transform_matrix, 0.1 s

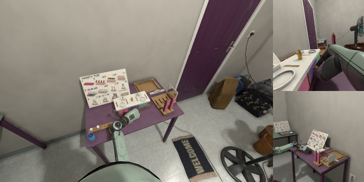R 622 -237 53, 69 -37 -62, -19 -92 34, 4, tips 20 39 148, 21 71 150, 8 54 76, -14 51 67. Base. Head -23 43. Camera 106 -33 805, 67 -29 -69, -40 -92 0
matrix: 0.698 -0.190 0.690 0.622 0.117 -0.921 -0.371 -0.237 0.706 0.340 -0.621 0.053; gripper: 0.004; thumb: 0.020 0.039 0.148; index: 0.021 0.071 0.150; middle: 0.008 0.054 0.076; ring: -0.014 0.051 0.067
base: 0.000 0.000 0.000
head: -0.409 0.759

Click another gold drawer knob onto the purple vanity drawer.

matrix: 0.698 -0.189 0.691 0.618 0.117 -0.921 -0.371 -0.237 0.707 0.340 -0.620 0.053; gripper: 0.000; thumb: 0.021 0.049 0.146; index: 0.023 0.062 0.147; middle: 0.008 0.053 0.076; ring: -0.014 0.051 0.068
head: -0.409 0.761
